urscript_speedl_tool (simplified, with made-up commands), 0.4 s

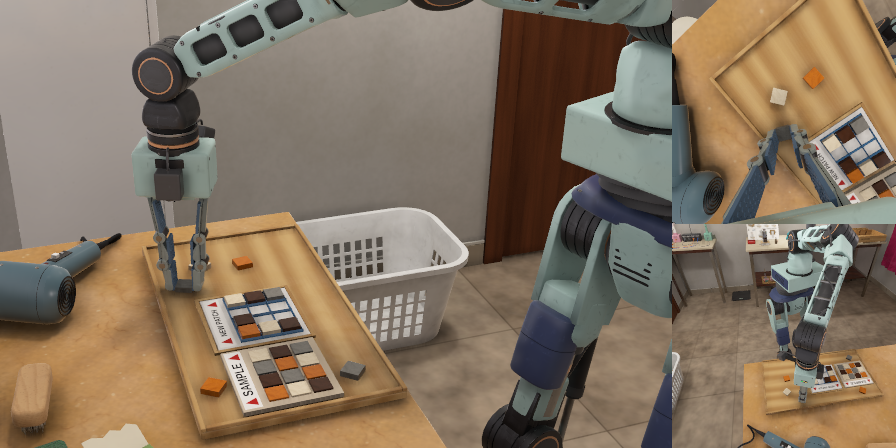R -200 614 1093, 0 100 0, 100 0 -6, 23. Base. Camera 653, 0 44 90, 100 0 0

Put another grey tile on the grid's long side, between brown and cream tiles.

speedl(in_tool([-0.056, 0.076, -0.053, 0.00, 0.01, -0.36]), a=5)
rq_move(219)
set_base([0.000, 0.000, 0.000])
